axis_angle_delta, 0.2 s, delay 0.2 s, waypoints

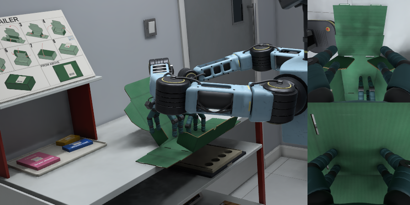R 542 -39 866, 0 0 -100, -1 100 0, 79, tips 19 -48 131, 19 48 131, -19 47 131, -19 -47 131. L 513 162 944, 0 0 -100, 100 1 0, 80, tips 18 48 131, 19 -48 131, -19 -48 131, -19 48 131. Base. Camera -377 1260 1412, 63 -74 -25, -78 -62 -11

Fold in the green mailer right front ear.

right position: -0.2 -0.9 4.0; rotation: -0.04 0.08 1.00 5.1; gripper: 7.6; thumb: 0.0 0.2 0.1; index: 0.0 -0.2 0.0; middle: 0.0 -0.2 0.1; ring: 0.0 0.3 0.1
left position: 0.6 -2.1 0.3; rotation: 0.01 0.02 1.00 22.3; gripper: 8.1; thumb: 0.0 0.0 0.0; index: 0.0 0.0 0.1; middle: 0.0 0.0 0.1; ring: 0.0 0.1 0.0
base: 0.0 0.0 0.0
